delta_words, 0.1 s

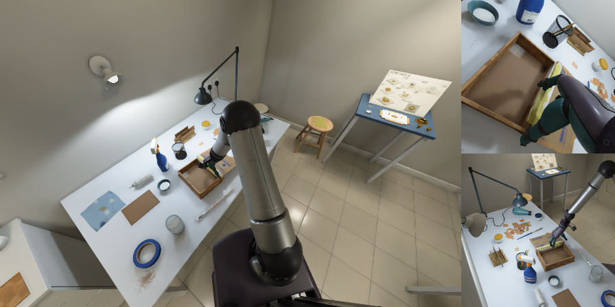R -111 764 522, 15 98 -14, -70 21 68, 96, tips 15 -13 123, 24 105 124, 6 106 125, -10 40 66, -22 39 59. Base. Camera 849, 0 76 65, 100 0 0

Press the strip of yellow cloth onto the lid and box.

R down 11 tipaway 0t500500500i500500500m500500500r500500500l500500500 B500500500
